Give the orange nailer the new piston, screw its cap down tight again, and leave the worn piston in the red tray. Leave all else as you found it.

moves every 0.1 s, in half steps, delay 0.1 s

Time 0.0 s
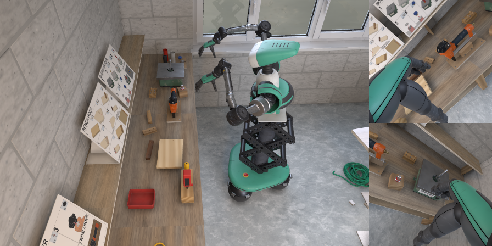C543 R537785745500600500402500520096t515488623i521606624m504606625r487607622l472604602e642745768 L529779628500600499598499479096t515512623i521394624m504394625r487393622l472396602e566764545

hold
B500502500
B501507502
B502515503
R498498495 B503523505
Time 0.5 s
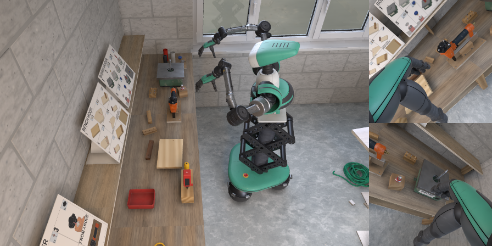C543 R536786743500600499402500520096t515488623i521606624m504606625r487607622l472604602e641745765 L529779626500600499598499480096t515512623i521394624m504394625r487393622l472396602e566764542

B504530506
B504537508
B505544509
B506551511
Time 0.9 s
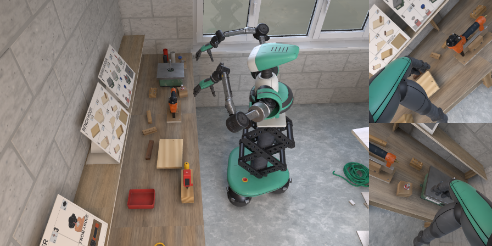C543 R531786729500600500402500518096t515488623i521606624m504606625r487607622l472604602e636744756 L525779612501600499598499481096t515512623i521394624m504394625r487393622l472396602e564764532

B507557512
L498500495 B507562513
B507566514
B508569515
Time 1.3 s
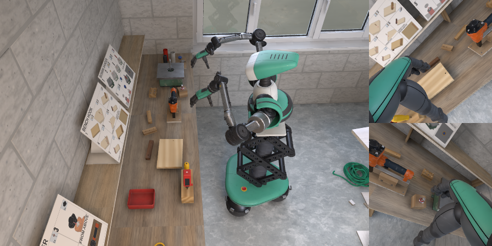C543 R519785699500600500401500514096t515488623i521606624m504606625r487607622l472604602e622745728 L518779582501600499599499485096t515512623i521394624m504394625r487393622l472396602e560764502

B508572516
B508574516
B508576516
B509576516
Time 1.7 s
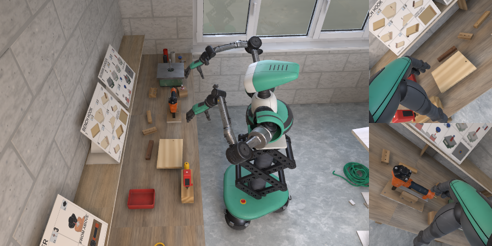C543 R508785666500600500401500510096t515488623i521606624m504606625r487607622l472604602e610744699 L512779549501600499599499490096t515512623i521394624m504394625r487393622l472396602e558764470

B508576516
B508574516
B508572515
B508568515
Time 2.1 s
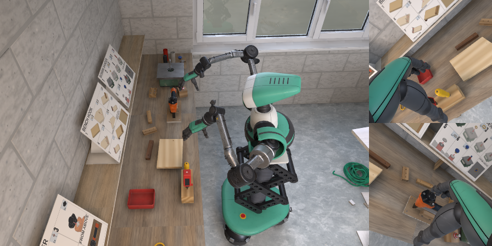C543 R499785635500600500400500506096t515488623i521606624m504606625r487607622l472604602e601744676 L508779518501600499600499494096t515512623i521394624m504394625r487393622l472396602e557764445

B507564514
B507560513
B506555512
B506549510
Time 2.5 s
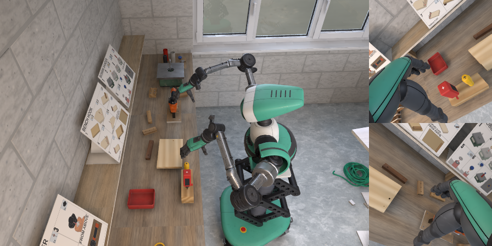C543 R491785602500600500400500502096t515488623i521606624m504606625r487607622l472604602e590744644 L505779486501600500600499498096t515512623i521394624m504394625r487393622l472396602e557764411

B505542509
B504535507
B503527506
B503520504
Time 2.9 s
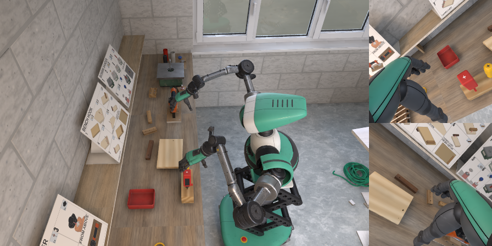C543 R488785586500600500400500500096t515488623i521606624m504606625r487607622l472604602e586744631 L504779470501600500600499500096t515512623i521394624m504394625r487393622l472396602e557764398

B502512503
hold
hold
hold
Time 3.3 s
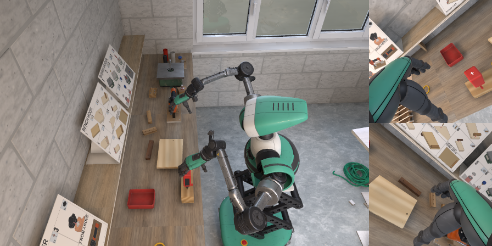C543 R487785581500600500400500499096t515488623i521606624m504606625r487607622l472604602e585744625 L504779465501600500600499500096t515512623i521394624m504394625r487393622l472396602e557764392

hold
hold
R499502497500500512500t500501500i500499500m500499500r500499500l500499500 L499500493
R497508501499500522500t500506501i500494501m500493500r500493500l500495503 L499498493
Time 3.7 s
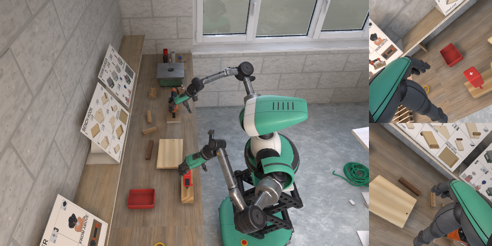C543 R487785581497600500400497499096t515488623i521605624m504606625r487606622l472604602e585745626 L504779465501600499600499500096t515512623i521394624m504394625r487393622l472396602e557764392

R497512501499500531500t500511501i500489501m500488500r500488500l500492504 L500498491500498500500
R497514501499500536500t500515501i500486501m500488500r500488500 L499496486
R496516498500500538500t500513500i500488500m500488500r500488500l501493503 L497496476500498500500
R497516494500500538500t500502500i500501500m500499500r500494500l501494502 L497496469500496500500
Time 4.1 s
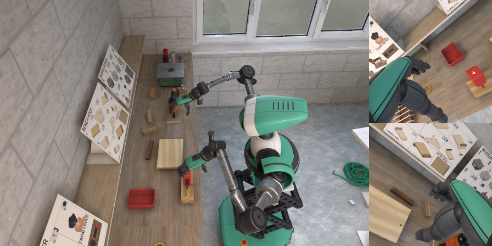C543 R485788582474597499403474500072t515504624i521590626m504592625r488592622l472596607e590759632 L503778462501600499600499501096t515512623i521394624m504394625r487393622l472396602e559765391

R497514489501498537500t500512500i500494500m500495500r500493500l500492503 L496496466
R498512487501498537500t500504500i500498500m500498500r500498500e476702503 L495494463500496500500
R498512487501500537500m500495500r500497500e483688481 L493494458500496500500
R500514491501502537500t500503500i500499500m500499500e506644469 L495494451500494500500
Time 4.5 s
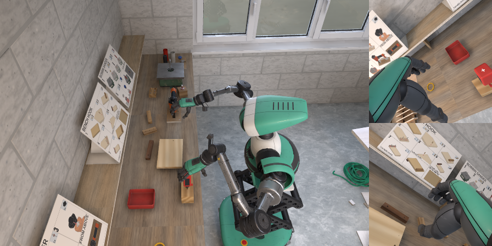C543 R483791579450587498413450499062t515510624i521587626m504588625r488587622l472588610e587795634 L502778455501600500600499504096t515512623i521394624m504394625r487393622l472396602e563766388

R502508480501502528500t501517499i500492500m500496500 L495492447500494500500
R503510470500502516500t500499500i500498500m500498500 L495492447500494500500
R502506455501500503500m500498500 L495494454
R503504445501498494500e460444510 L494496465500496500500
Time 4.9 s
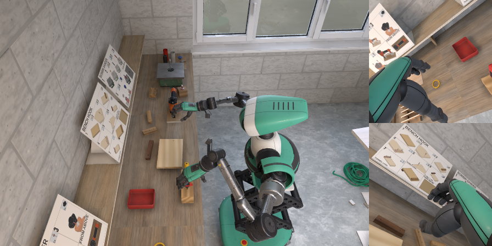C543 R483792575439579499421439500053t515516624i521583626m504585625r488586622l472588610e588805631 L501776446501600500600499508096t515512623i521394624m504394625r487393622l472396602e568768386

R503498445500500487500 L494496469
R506498439500500484500 L495496468499496502500
R512494415499500481500 L496494461499496502500
R516492395500498479500 L495494454500494500500
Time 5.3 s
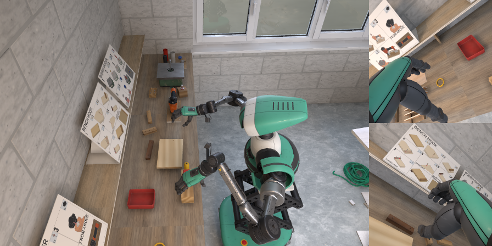C543 R484792563446584499416446500060t515509624i521585626m504585625r488586622l472588610e577800630 L500776440500600500600500510096t515512623i521394624m504394625r487393622l472396602e571769384

R516488383500498479500 L493494446500494500500
R517490382501498478500 L493494446500494500500
R517490384503500479500 L494494449500494500500
R519490385503498479500e401472394 L495492450500494500500
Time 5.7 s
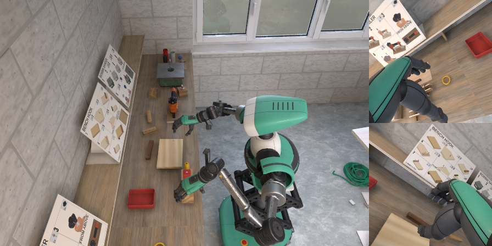C543 R488791540459591499409459499060t515509624i521585626m504585625r488586622l472588610e550807612 L499774429500600500599500514096t515512623i521394624m504394625r487393622l472396602e575771382

R518492387501498478500e418444408 L494492449
R518492387499498477500e432422420 L494492449500496500500
R518492387499500477500e442412423 L494494449500494500500
R518492387501500478500e453410422 L495494451500494500500
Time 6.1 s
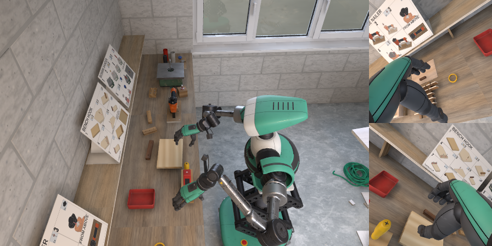C543 R492789518474597500404474498060t515509624i521585626m504585625r488586622l472588610e532798592 L497773419501600500599499517096t515512623i521394624m504394625r487393622l472396602e579771381

R518492387501498478500e466412420 L494494453499494502500
R517492386498498478500e478412420 L494492456
R517496389497498476500e487416415 L497494460500496500500
R516508395499498477500e495426425 L498496467500496500500
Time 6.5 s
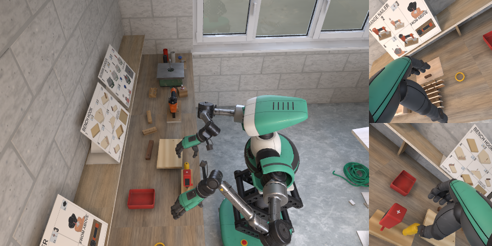C543 R497788492491600501400491498060t515509624i521585626m504585625r488586622l472588610e524775572 L496772409500600500598500521096t515512623i521394624m504394625r487393622l472396602e581772381

R513532414498498483500e501446444 L497496476
R508548439499500490500e503468465 L496498482500498500500
R505548471497500496500e503480490 L500498488500498500500
R502534492e503482506 L499496493
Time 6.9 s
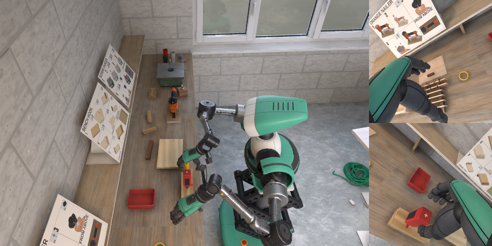C543 R499795479500600502400500498060t515509624i521585626m504585625r488586622l472588610e524768563 L495772405500600501597500522096t515512623i521394624m504394625r487393622l472396602e582772380

R501518503
hold
hold
hold
R495506509
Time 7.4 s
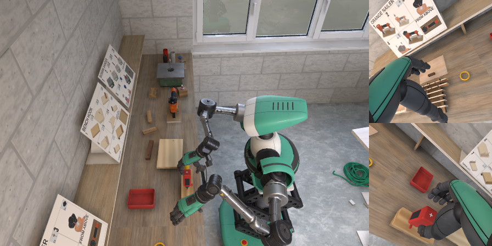C543 R499798479500600500400500498060t515509624i521585626m504585625r488586622l472588610e524766564 L495771404500600500597500523096t515512623i521394624m504394625r487393622l472396602e582773380

R489512519
R482526533
R477538538498502499500
R485550528
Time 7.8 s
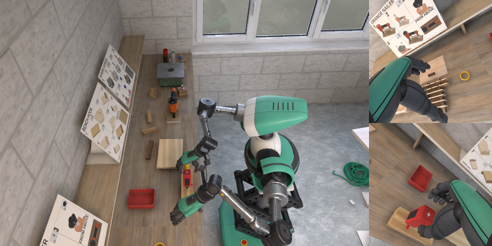C543 R496802484500600500400500498060t515509624i521585626m504585625r488586622l472588610e524767568 L495771404500600500597500523096t515512623i521394624m504394625r487393622l472396602e582773380

R494556511
R502560501e498522504
R501558498
R502550501
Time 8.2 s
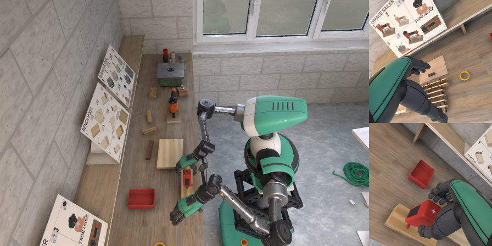C543 R495813486500600500400500498060t515509624i521585626m504585625r488586622l472588610e524773572 L495771404500600500597500523096t515512623i521394624m504394625r487393622l472396602e582773380

R502536501
R502518501
R500506500
R500500500
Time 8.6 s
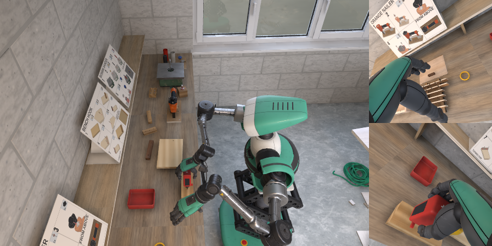C543 R495820486500600499400500498060t515509624i521585626m504585625r488586622l472588610e524776572 L495771404500600500597500523096t515512623i521394624m504394625r487393622l472396602e582773380

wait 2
Rt500505500i500496500m500495500r500495500l500496500
hold
Rt500505500i500496500m500495500r500495500
Rt500504500i500495500m500495500r500495500l500497499
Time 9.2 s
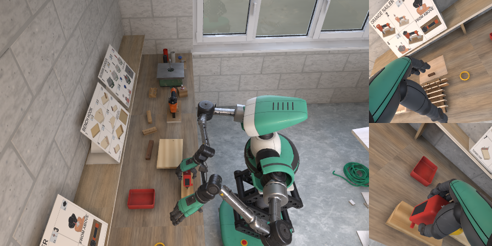C543 R495820486500600500400500499053t515513624i521581626m504581625r488581622l472584610e524776572 L495771404500600500597500523096t515512623i521394624m504394625r487393622l472396602e582773380

Rt500504500i500495500m500495500r500495500
Rt500504500i500495500m500495500r500495500l500496500
Rt500504500i500494500m500495500r500495500l500494500
Rt500504500i500494500m500495500r500495500l500494500
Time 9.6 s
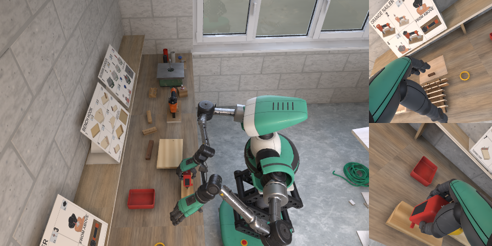C543 R495820486500600500400500499042t515518624i521576626m504575626r488575622l472580609e524776572 L495771404500600500597500523096t515512623i521394624m504394625r487393622l472396602e582773380

Rt500504500i500494500m500499500r500495500l500495500
Rt500507499i500496499m500498499r500495500l500494500
Rt502524494i500489497m500494498
Rt503538486i499481494m500490496r500495499
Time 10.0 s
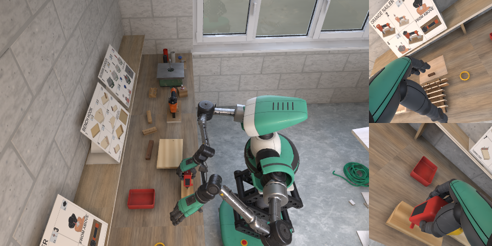C543 R495820486500600500400500498037t515520624i521572625m504573625r487570622l472571609e524776572 L495771404500600500597500523096t515512623i521394624m504394625r487393622l472396602e582773380

Rt504541484i499478493m500489496r500493498
Rt503540484i499476493m500487496l500498500
Rr501493498
hold
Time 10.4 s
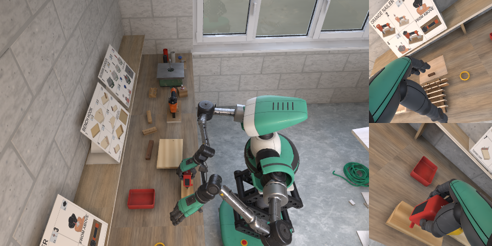C543 R495820486500600500400500498035t516522624i520573625m503572625r487570622l472569609e524776572 L495771404500600500597500523096t515512623i521394624m504394625r487393622l472396602e582773380

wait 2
Lr500502500
Li501500500m501500500r500520501l501508504
Li502500500r501551487l503537506
Li502500500m502500500r502562457l507561486
Rt501539484i500475492m501487496 Lr502542447l506553460
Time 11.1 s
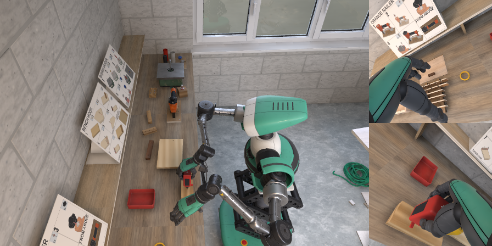C543 R495820486500600500400500498035t517522624i520573625m503572625r487570622l472568609e524776572 L495771404500600500597500523096t515512623i522395624m505394625r488432616l474421609e582773380

Lr502515463l505526456
Lr501501487l501504474
Lr500500498l500500492
L501500503t500498501i501506501m500503500r500499496l500500495
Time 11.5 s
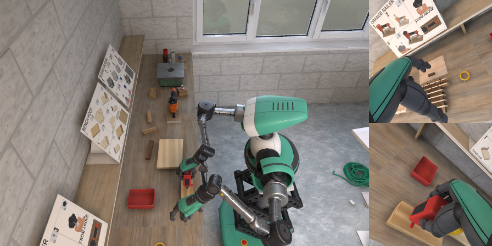C543 R495820486500600500400500499035t516522624i521573625m504572625r487570622l472568609e524776572 L495771404500600500597500523096t515512623i523394624m506394625r490460570l479461565e582773380

R500494500 L499500511508504502500t500492501i501511501m500508500
R500490500 L497502523516508504500t500489501i500513501m500512500
R500478500 L496502537526510507500t500493501i500505500m500511500
R500468500 L495502547532514508500t500495500i500503500m500505500
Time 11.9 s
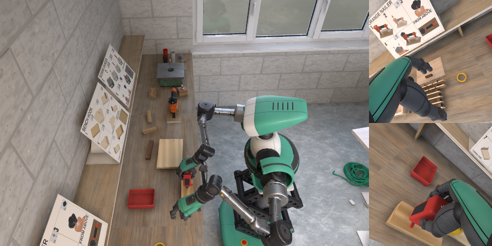C543 R495819486500600500400500499035t516522624i521573625m504572625r487570622l472568609e524776572 L495772406499600505598500520086t515505624i524405626m506402625r490460566l479461560e582773380

R500456500t500540484 L494502553536516508500t500496500
R500446500 L491502554536516508500t500484501i499508501m500506500r500500498l500499498
R500438500e503468495 L491504554536516508500t500498500i500501500m500502500r500501500l500499500
R500432500e504464493 L491506554536516508500t500490500i500505500m500506500r500500499l500500499
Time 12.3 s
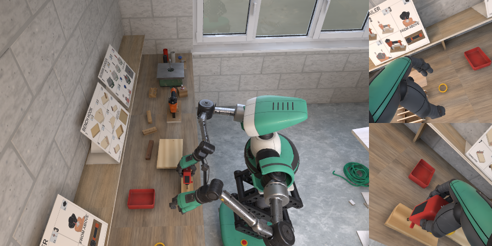C543 R495812486500600500400500498035t516522624i521572625m504572625r487570622l472568609e524773572 L493772417496596528599501511073t515497625i524410626m506408625r490460566l479461560e585774380

R500432500e505466496 L492506553536516508500t500506499i500497499m500498500r500500501l500500501
R500430500502500501500e505468491 L492506553538516509500
R500432500e507460495 L491506554538516509500
R500432500e512446495 L491506554538516509500
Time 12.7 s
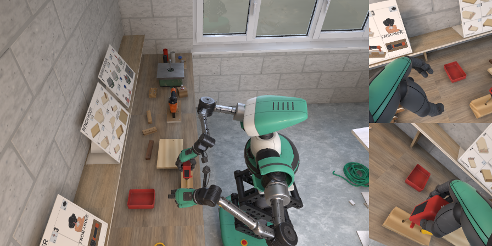C543 R495799486500600500400500498035t515522624i521572625m504573625r487570622l472568609e525767571 L491773429495586552600506500070t515495625i523410625m506410625r490460566l478461560e588775379

R499432502e514448496 L491508554536516508500
R499430502e516446495 L491506554536516508500
R499430502e520444497 L490506556536516508500
R499430502e518452496 L490508556536516508500
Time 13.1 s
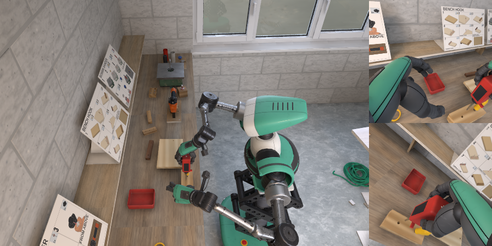C543 R495786486500600500400500498035t515522624i521572625m504573625r487570622l472568609e527757570 L490774441498570572599512491074t515498624i523409625m506409625r490460566l478461560e589777379

R498434508e514466499 L490508556536516508500
R495436513e517464502 L490508556538516509500
R492444519500504500500e522458505 L490510556536516508500
R491450520500510500500e520462504 L491508554535516507500
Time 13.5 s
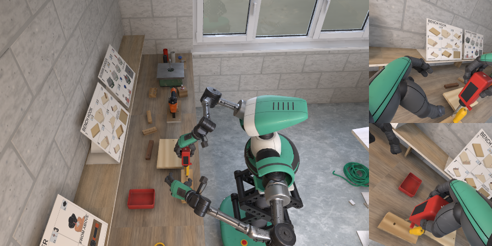C543 R494773487500600500400500498035t515522624i521572625m504573625r487570622l472568609e531748569 L488774453503549587597521484074t515498624i523409625m506409625r490460566l478461560e586778379

R492466519500512500500 L493506546528512506500
R494478515500510500500 L494502531522508505500e478522506
R495486513500510500500e506492501 L498504524518506505500e477542508
R495486513500510500500e510486503 L497506521516506504500e479554509
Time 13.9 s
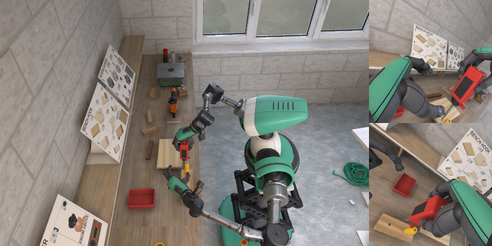C543 R493766491500600500400500505035t515522624i521572625m504573625r487570622l472568609e533743570 L486775462509531594594529481074t515498624i523409625m506409625r490460566l478461560e581781380

R494482519500514500500e515476506 L496504525520508504500e474562513
R491484529499518497500e515478510 L496508532527512505500e468578521
R487482536499520497500e512484511 L496508545525510504500e464580528
R486484534498518499500 L498508558515506501500e469566528
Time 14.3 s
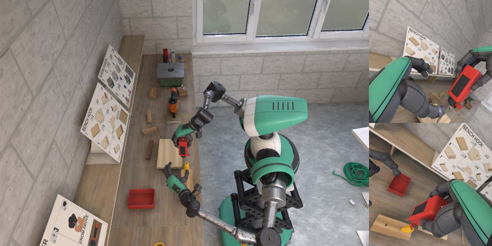C543 R491763495501600499401501514035t515522624i521572625m504573625r487570622l472568609e536740571 L486776467514518597592535480074t515498624i523409625m506409625r490460566l478461560e576793383

R489490528500514500500 L501506560e473546524
R494492519500510500500 L506502551502500501500e481532517
R497494510 L506502531e490520510
L504500514e494510506
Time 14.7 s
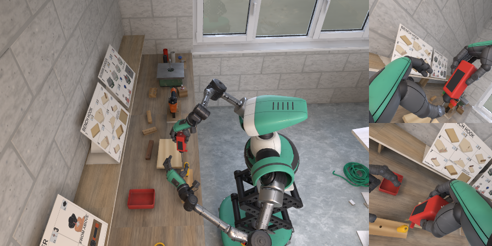C543 R489761500502600498403502524035t515522624i521572625m504573625r487570622l472568609e537739573 L486777478517512598591537480074t515498624i523409625m506409625r490460566l478461560e571804388

hold
hold
hold
hold
B500496500
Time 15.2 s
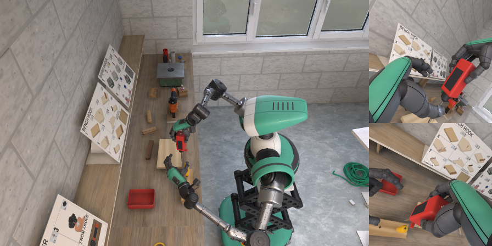C543 R489761501502600498403502525035t515522624i521572625m504573625r487570622l472568609e537739573 L486777480517512598591537480074t515498624i523409625m506409625r490460566l478461560e570805388

B500489500
B500480501
B500472501
B501464501
